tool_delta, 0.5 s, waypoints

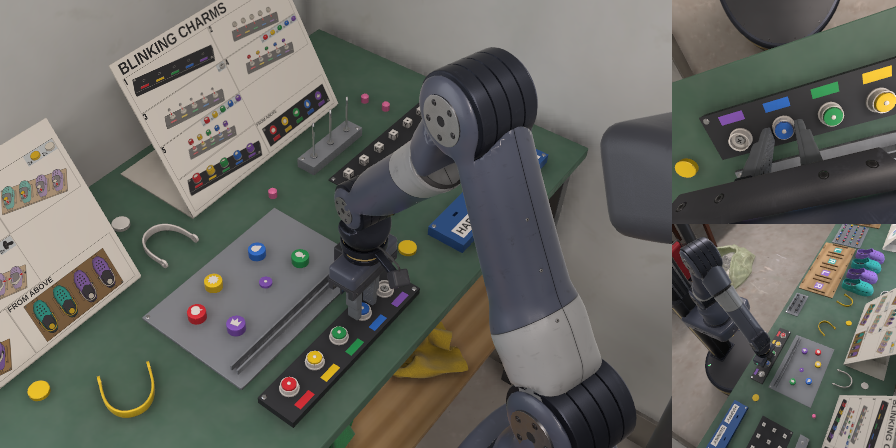R 42 1037 841, 0 100 -1, -62 -1 -78, 28. Base. Camera 1874, 0 71 70, 100 0 0

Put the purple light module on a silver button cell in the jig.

R457512483501501502500 B500500500
